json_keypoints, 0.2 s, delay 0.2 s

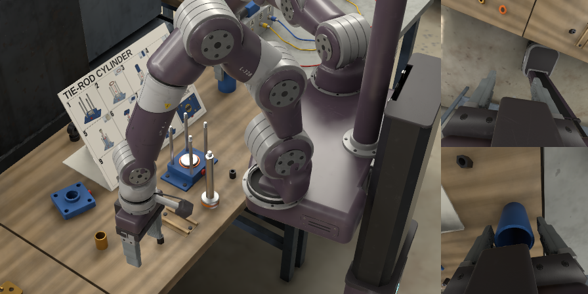R 492 -496 73, -1 1 -100, -15 -99 -1, 80. L 251 380 300, 0 -1 -100, 1 -100 1, 66. Base. Camera -247 1064 1321, 32 -66 -67, -90 -44 0
{"right": {"points": [492.8, -497.4, 192.6, 499.3, -446.9, 72.9, 484.0, -545.7, 72.2]}, "left": {"points": [250.9, 380.3, 420.4, 251.6, 336.4, 300.7, 251.1, 422.7, 300.2]}, "base": [0.0, 0.0, 0.000]}

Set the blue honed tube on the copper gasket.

{"right": {"points": [492.3, -496.9, 186.7, 499.1, -446.6, 67.0, 483.8, -545.4, 66.4]}, "left": {"points": [251.0, 380.5, 420.4, 251.6, 336.6, 300.7, 251.2, 422.8, 300.1]}}
